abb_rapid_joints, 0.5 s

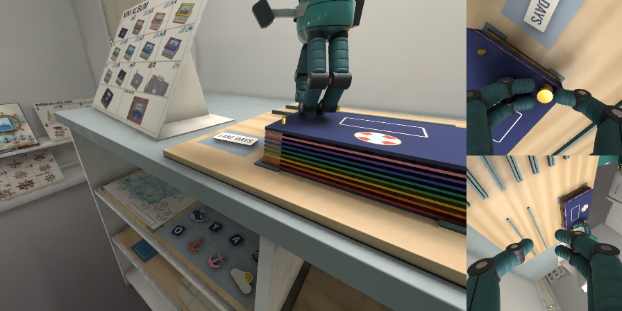R joints 128 94 -87 73 -39 98 56, 517 -361 1016, -6 59 -80, -73 52 44, 27, tips 0 -23 145, 12 22 146, -12 21 146. L joints 144 38 -108 97 -64 64 87, 475 -19 838, 1 -1 -100, 99 16 0, 21, tips 0 20 130, 12 -19 131, -12 -18 131. Torso joints 344. Base. Head 13 25. Camera 180 21 897, 88 21 -42, 23 -97 0
T_ROB_R: MoveAbsJ [128.1,94.3,-86.5,72.9,-39.4,98.0,55.7], vmax, fine, tool0;
T_ROB_R: g_MoveTo 27.2;
T_ROB_R: Set_thumb [0.0,-22.8,145.3];
T_ROB_R: Set_index [11.5,21.6,146.4];
T_ROB_R: Set_middle [-11.5,21.4,146.2];
T_ROB_L: MoveAbsJ [144.4,38.5,-108.1,97.2,-64.1,64.5,86.5], vmax, fine, tool0;
T_ROB_L: g_MoveTo 21.2;
T_ROB_L: Set_thumb [0.0,19.9,129.5];
T_ROB_L: Set_index [11.5,-18.5,130.8];
T_ROB_L: Set_middle [-11.5,-18.3,130.9];
Set_torso [343.8];
Set_base [0.0,0.0,0.0];
Set_head [13.3,24.9];

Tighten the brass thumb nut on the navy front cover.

T_ROB_R: MoveAbsJ [128.2,94.3,-86.5,72.9,-39.4,98.0,55.8], vmax, fine, tool0;
T_ROB_R: g_MoveTo 26.8;
T_ROB_R: Set_thumb [0.0,-22.9,145.0];
T_ROB_R: Set_index [11.5,21.7,146.3];
T_ROB_R: Set_middle [-11.5,21.5,146.2];
T_ROB_L: MoveAbsJ [151.3,35.4,-117.5,96.7,-55.3,57.9,143.3], vmax, fine, tool0;
T_ROB_L: g_MoveTo 21.6;
T_ROB_L: Set_thumb [0.0,20.1,129.6];
T_ROB_L: Set_index [11.5,-19.0,130.8];
